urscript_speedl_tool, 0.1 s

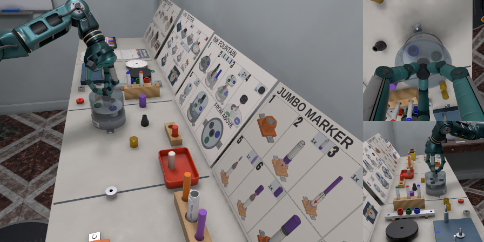R -237 398 772, 1 100 0, -86 1 50, 16, tips 0 -17 151, 13 8 152, -15 9 151. Camera 1361, 2 55 83, 100 -4 0

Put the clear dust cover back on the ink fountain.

speedl(in_tool([0.000, 0.000, -0.031, 0.00, 0.00, 0.00]), a=5)
rq_move(216)
set_thumb([0.000, 0.000, 0.000])
set_index([0.000, 0.000, 0.000])
set_middle([0.000, 0.000, 0.000])
